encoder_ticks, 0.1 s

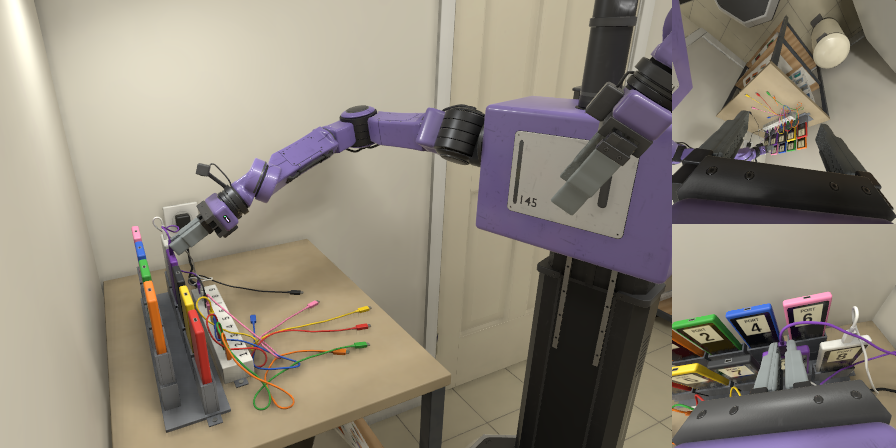R joints 118 94 52 106 -133 -41 -110, 577 -543 953, 83 -26 -50, -29 -96 1, 11. L joints 152 61 68 129 -21 -81 18, 345 101 1158, 17 -48 -86, 94 34 0, 94. Torso joints 712. Base. Camera 926 333 1343, -61 -70 -37, -74 67 -3
3386,3120,2641,3255,532,1585,794,11,3782,2743,2816,3517,1804,1130,2253,94,712,0,0,2048

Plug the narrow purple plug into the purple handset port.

3389,3116,2644,3247,567,1579,770,0,3781,2737,2817,3512,1805,1131,2252,94,711,0,0,2048
